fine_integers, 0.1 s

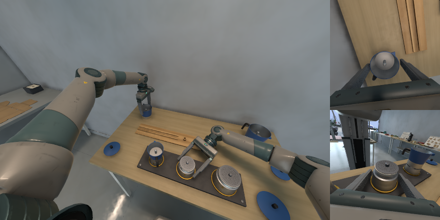R 421 -18 45, -75 57 -35, 60 80 0, 98. L 778 362 81, 0 0 -100, -99 14 0, 112. Base. Camera 140 23 641, 75 21 -63, 26 -96 0
42059,-1750,4523,-6192,-18503,-4344,9810,77824,36227,8067,20656,-23664,16,11172,0,0,0

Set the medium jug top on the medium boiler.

42074,-1737,4540,-6192,-18506,-4347,5810,77858,36238,8053,20657,-23664,14,8972,1,-2,-1
